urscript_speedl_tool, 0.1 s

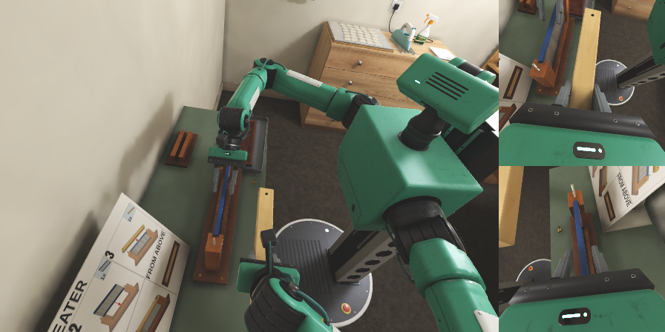R -2 612 451, -5 72 -69, -100 1 8, 39. L 100 559 225, 6 73 68, 100 0 -8, 40. Base. Camera 786, 9 74 67, 99 -12 0

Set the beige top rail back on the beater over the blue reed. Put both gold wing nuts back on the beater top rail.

speedl(in_tool([-0.054, -0.078, -0.165, 0.00, 0.00, 0.00]), a=5) # right
rq_move(165) # right
speedl(in_tool([0.037, -0.026, 0.023, 0.00, 0.00, 0.00]), a=5) # left
rq_move(186) # left
set_base([0.000, 0.000, 0.00])
